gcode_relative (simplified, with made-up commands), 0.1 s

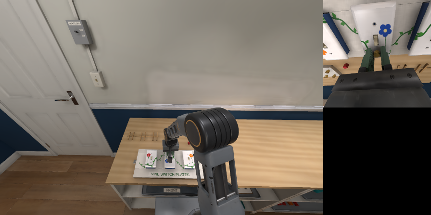R 415 115 72, 0 0 -100, -9 100 0, 20. Base. Camera 27 167 730, 80 0 -60, 1 -100 0

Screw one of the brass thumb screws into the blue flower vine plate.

G91 G1 X0.0 Y0.0 Z0.0 A0.0 B0.0 C0.0 S0.0
